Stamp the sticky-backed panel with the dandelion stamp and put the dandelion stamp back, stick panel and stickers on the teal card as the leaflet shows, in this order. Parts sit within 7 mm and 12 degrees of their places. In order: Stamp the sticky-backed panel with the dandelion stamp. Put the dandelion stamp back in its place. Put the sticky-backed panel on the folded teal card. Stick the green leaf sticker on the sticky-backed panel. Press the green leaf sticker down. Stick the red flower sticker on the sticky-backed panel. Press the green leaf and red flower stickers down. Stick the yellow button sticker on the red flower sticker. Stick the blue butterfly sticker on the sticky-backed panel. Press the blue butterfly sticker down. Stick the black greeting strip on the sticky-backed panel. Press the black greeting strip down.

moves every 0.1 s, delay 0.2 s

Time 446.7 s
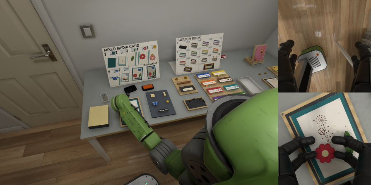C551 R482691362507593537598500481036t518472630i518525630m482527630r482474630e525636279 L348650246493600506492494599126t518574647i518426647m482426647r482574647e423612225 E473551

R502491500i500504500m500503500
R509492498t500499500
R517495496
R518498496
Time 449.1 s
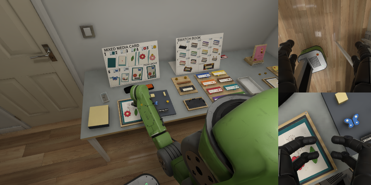C551 R511680370509593535597500475027t518478630i518521630m482521630r482479631e533635277 L348650246493600506492494599126t518574647i518426647m482426647r482574647e423612225 E473551

R547499518500503499500i500501500m500501500r500499500
R546499518500503500500
R543501516500503500500
R540502515500503499500i500501500m500501500
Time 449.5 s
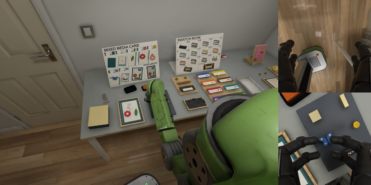C551 R534681378510594534595501470025t518479630i518520630m482520630r482480630e536634282 L348650246493600506492494599126t518574647i518426647m482426647r482574647e423612225 E473551

R535503512500503499500
R528505510
R521508508500501500500
R515510505500501500500
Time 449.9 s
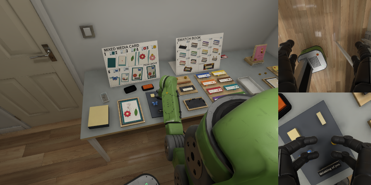C551 R549682384511594533594500467025t518479630i518521630m482521630r482480630e539633287 L348650246493600506492494599126t518574647i518426647m482426647r482574647e423612224 E473551

R509506502
hold
hold
hold
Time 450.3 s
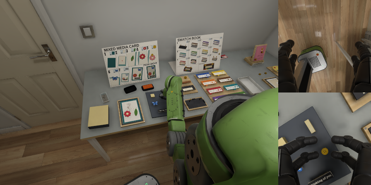C551 R553685386512594533594500466026t518479630i518521630m482521630r482480630e540634288 L348650246493600505492494599126t518574647i518426647m482426647r482574647e423612224 E473551

hold
hold
hold
R500499499
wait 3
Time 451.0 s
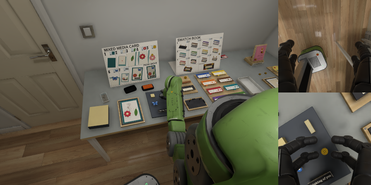C551 R553685386512594533594500466026t518479630i518521630m482521630r482480630e540634288 L348650246493600505492494599126t518574647i518426647m482426647r482574647e423612224 E473551

R500506499t500505500i500495500m500495500r500505500
R499512499
R499510499
R500505499t500503500i500495500m500495500r500505500
R501501499i500495500m500495500r500505500
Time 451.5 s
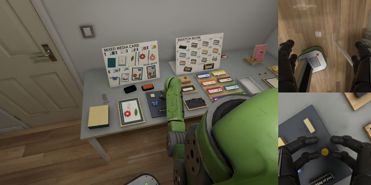C551 R553688385512594533594500466018t518483630i518517630m482517630r482483630e540634288 L348650246493600506492494599126t518574647i518426647m482426647r482574647e423612225 E473551

Rt500503500
Rt500503500m500501500r500500501
Rt500500499i500499499m500497498r500503498
Rt500500499i500498498m500495497r500504497
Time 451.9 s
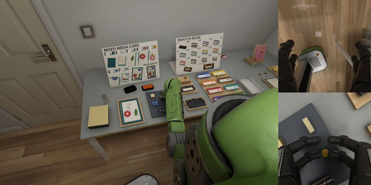C551 R553689385512594533594500466009t518487630i518512630m482515631r482486631e540634288 L348650246493600506492494599126t518574647i518426647m482426647r482574647e423612225 E473551

hold
Rt500502500i500497499m500494498r500506498
R500496499r500506498
R498490498t500501500i500498500
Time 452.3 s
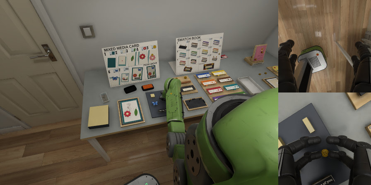C551 R553689385512594533594500466007t518487629i518510629m482514631r482486631e540634288 L348650246493600505492494599126t518574647i518426647m482426647r482574647e423612224 E473551

R486482495
R472477490m500494497
R461482486e490495489 Le500501500
R454492483
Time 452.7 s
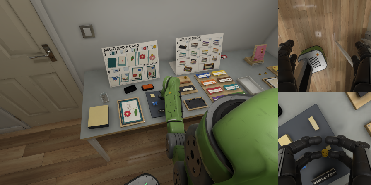C551 R546682383512594533594500466004t518488629i518508628m482514631r482486631e538634286 L348650246493600505492494599126t518574647i518426647m482426647r482574647e423612224 E473551

R451498483
R451500483500499500500
R452500483
R452500483
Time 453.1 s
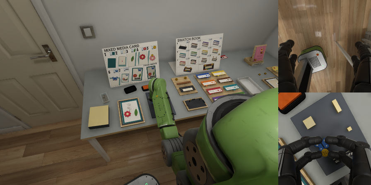C551 R526681377512593533594499467004t518488629i518508628m482514631r482486631e534634281 L348651246493600505492494599126t518574647i518426647m482426647r482574647e423613225 E473551

R452500483
R451500483499499501500
R452501483
R453504483
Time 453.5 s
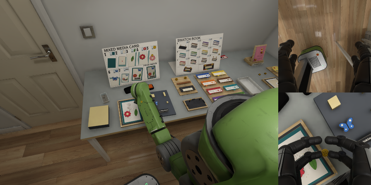C551 R504681369512593533594499467004t518488629i518508628m482514631r482486631e529634280 L348650246493600505492494599126t518574647i518426647m482426647r482574647e423613225 E473551

R455512484
R461518486
R478512492
R493504497500499501500
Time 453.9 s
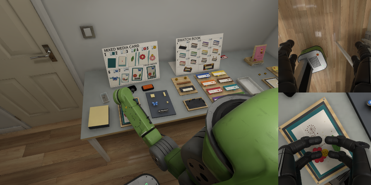C551 R483687362512594533595499467004t518488629i518508628m482514631r482486631e524634281 L348651246493600505492494599126t518574647i518426647m482426647r482574647e423613225 E473551

hold
hold
hold
hold
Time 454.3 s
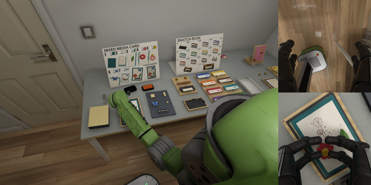C551 R482687362512594533595499468004t518488629i518508628m482514631r482486631e523634281 L348651246493600506492494599126t518574647i518426647m482426647r482574647e423613225 E473551

R502499500
hold
hold
hold
R501504500
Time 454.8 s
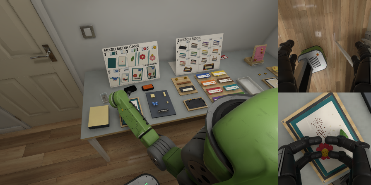C551 R482687362512594533595500468004t518488629i518508628m482514631r482486631e523634281 L348651246493600506492494599126t518574647i518426647m482426647r482574647e423613225 E473551

R501509499
R501508499
R501505499
R501502500
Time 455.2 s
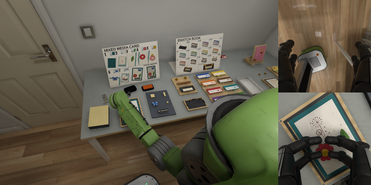C551 R482690362512594533595499468004t518488629i518508628m482514631r482486631e523635281 L348651246493600506492494599126t518574647i518426647m482426647r482574647e423613225 E473551

hold
R502500500
hold
hold
R501500499
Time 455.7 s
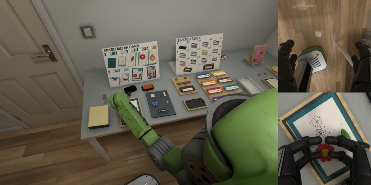C551 R482690362511594533595500468004t518488629i518508628m482514631r482486631e523635281 L348651246493600506492494599126t518574647i518426647m482426647r482574647e423613225 E473551

Rt500499500i500501501m500495498r500505498
R501501500t500496500i500506501m500500498r500500498
Rt500493501i500511502m500505499r500495499
R501500500t500492501i500512502m500506500r500493500
R501496500m500506501r500493501
R501492500
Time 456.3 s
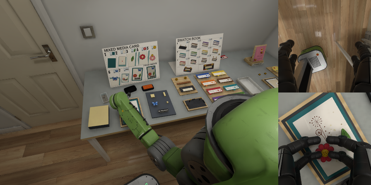C551 R482691362512594533595499468016t518483630i518515630m482516630r482485630e523635281 L348651246493600506492494599126t518574647i518426647m482426647r482574647e423613225 E473551

R504491498r500498500
R509493497m500501500
R511496496
R510500497
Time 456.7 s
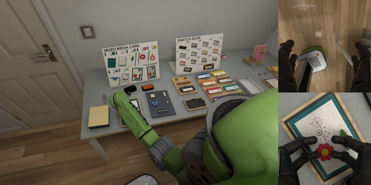C551 R483688362511594533595500468026t518479631i518521631m482521631r482479631e524635280 L348651246493600506492494599126t518574647i518426647m482426647r482574647e423613225 E473551

R507504498
R504507499
R501507499
R501505500
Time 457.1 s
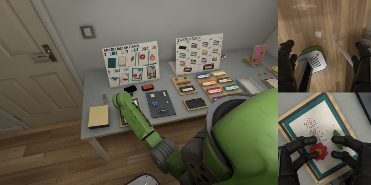C551 R487689361511594533595500468026t518479631i518521631m482521631r482479631e526636279 L348651246493600506492494599126t518574647i518426647m482426647r482574647e423613225 E473551

R501503499
hold
hold
R501496499t500498500i500503500m500503500r500496502
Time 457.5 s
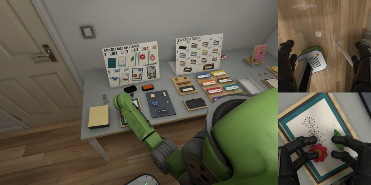C551 R487690361511594533595500468026t518479631i518521631m482521631r482480630e526636279 L348651246493600506492494599126t518574647i518426647m482426647r482574647e423613225 E473551

R503490500500502500500t500492501i500508500m500508500r500489502
R511481505499510501500r500491501
R521476508498518502500
R528483510498522502500t500498499r500499499
R531492511498523502500
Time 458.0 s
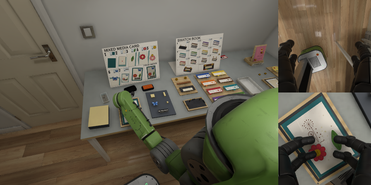C551 R491683363514594530589501455041t518471631i518528631m482528631r482471631e526634281 L348651246493600506492494599126t518574647i518426647m482426647r482574647e423613225 E473551

R535496514498524501500
R540498515498524500500
R542500515499523500500
R541500515500523499500
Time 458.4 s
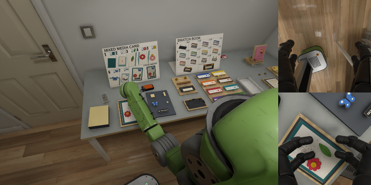C551 R506681368521596521568501426042t518471630i518529631m482529631r482471631e527632286 L348651246493600506492494599126t518574647i518426647m482426647r482574647e423613225 E473551

R538500514500524498500
R535501512500523498500
R532503511501520498500
R528506510501516498500
